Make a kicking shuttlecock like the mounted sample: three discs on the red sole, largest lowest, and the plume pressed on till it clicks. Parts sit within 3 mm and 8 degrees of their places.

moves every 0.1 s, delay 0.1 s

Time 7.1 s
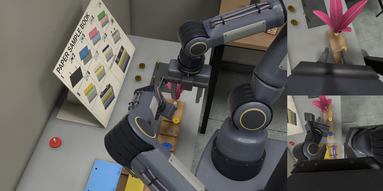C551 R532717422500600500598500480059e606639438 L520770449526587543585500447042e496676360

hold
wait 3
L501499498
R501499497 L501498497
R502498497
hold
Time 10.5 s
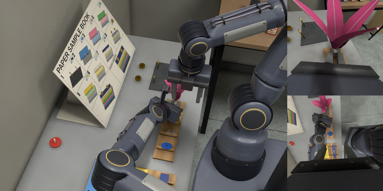C551 R532717422500600500598500480059e607639438 L531779466543557570585500448011e484710358

L500479499
L500470498
L497467495
L484472484500499500500
L471480472500498500500
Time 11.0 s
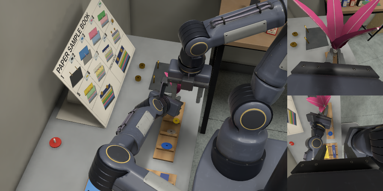C551 R532717422500600500598500480059e607639438 L530767464543558570585500448011e484701356

L462490463501496500500
L460495461501496500500
L460498462500496500500
L460498463500497500500
L460498462500497500500
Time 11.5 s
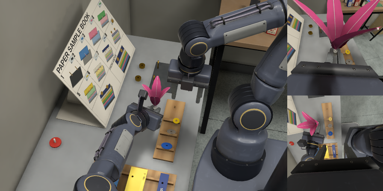C551 R532717422500600500598500480059e607639438 L510763445538557573589500454011e476698335

R500502499499500500500 L459497461500496500500
R498512501497500500500 L460497462500496500500
R496524503495500501497 L460498462500496500500
R495535505493501502500 L460499462500496500500
R494541507491501503500 L460498462500496500500
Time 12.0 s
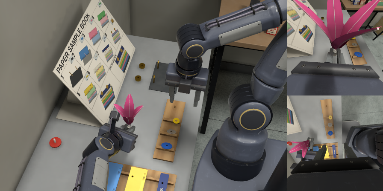C551 R530724423499600495598500480059e605639437 L488762425532557575592500460011e473700310

R493545507491500503500 L460497462500496500500
R492546507491500503500 L460498463500496500500
R492547508490501503497 L459498462500496500500
R492546507490501503495 L460498462500496500500
R492545505490500503500 L460498462500496500500
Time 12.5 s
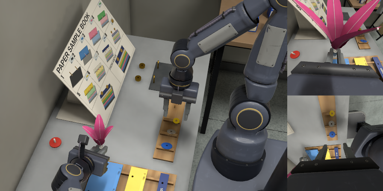C551 R526748427495597477598500478051e587635440 L467761405527557578595500468011e476703290

R493545502491500503500 L461498463500496500500
R494544497491501503500 L461498464500497500500
R496539491492501502500 L464498467500497501500
R497528490494500502500 L473498475500497500500
R498519491495500502497 L482498481
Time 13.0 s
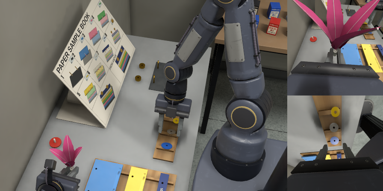C551 R522771425492591460598499478051e554644454 L446761385521557579597500474011e480706278

R499509495 L492499490500499500500
R500502498499500501497
R501499499500500500500
L501499500
hold
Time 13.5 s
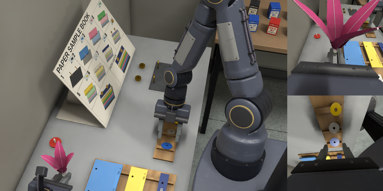C551 R522774423491590458597500478048e552647457 L444760382520557580597500475011e480707277

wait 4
R500500501 L501500501
hold
hold
R501499500
hold
R501500499500500500497 L501499500
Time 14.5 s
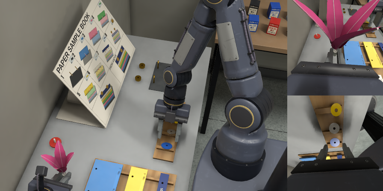C551 R522774424491590458597499478048e552647457 L444761383520557580597500475011e480707278

R500506497500499501500
R499512494499498501500
R499513494
R499511495
R500508497
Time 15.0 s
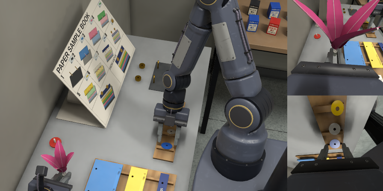C551 R521778422491590457598500479045e548651460 L444761383520557580597500475011e480707278

R501505498
R501502498
hold
hold
R500499500500499500497
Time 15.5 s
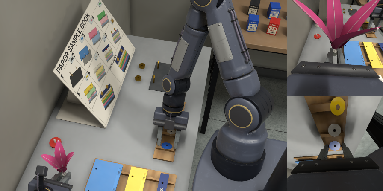C551 R521780421491590457598500479045e546654462 L444761383520557580597500475011e480707278

hold
hold
hold
R501500500500500500497
hold
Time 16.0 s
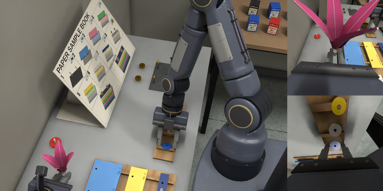C551 R521780421491590457598500480042e546653462 L444761383520557580597500475011e480707278

R501500500500500501497
hold
R501499499500500500497
hold
hold
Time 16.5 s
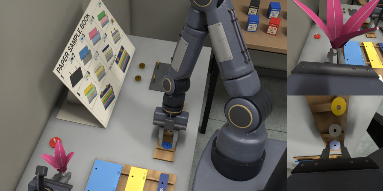C551 R521780421491590457598500480035e546654462 L444761383520557580597500475011e480707278

hold
R501496501
R501491501
R498483502501499500500
R492478502502497501500
